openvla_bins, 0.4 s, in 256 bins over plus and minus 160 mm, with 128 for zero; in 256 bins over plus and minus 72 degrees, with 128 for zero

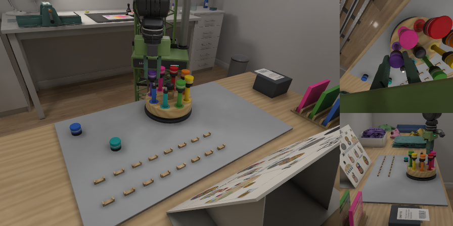R -63 -125 717, -6 82 57, 100 1 9, 31. Base. Camera 442, 6 -82 -57

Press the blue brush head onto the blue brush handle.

128 124 125 128 128 128 99 128 128 128
